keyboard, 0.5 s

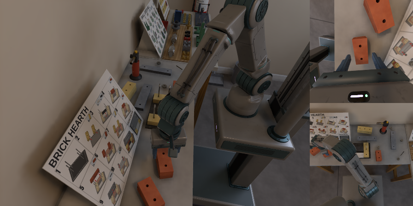R 72 600 380, -1 100 1, -99 0 -12, 65. Base. Camera 683, 4 68 73, 100 -6 0

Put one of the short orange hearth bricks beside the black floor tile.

> d1 f19 s1
